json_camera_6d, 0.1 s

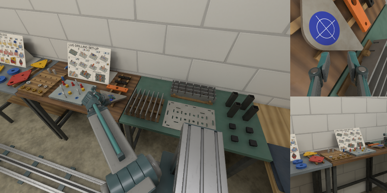R -240 22 960, 25 3 97, 70 -69 -17, 31. Base. Camera 786, 0 -70 -72
{"arm": {"position": [-0.240, 0.022, 0.960], "rotation": [-0.665, -0.721, 0.194, 0.702, -0.693, -0.166], "gripper": 0.031}, "base": [0.000, 0.000, 0.000]}

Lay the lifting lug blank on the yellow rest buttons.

{"arm": {"position": [-0.252, 0.030, 0.963], "rotation": [-0.769, -0.620, 0.157, 0.570, -0.776, -0.272], "gripper": 0.031}, "base": [0.000, 0.000, 0.000]}
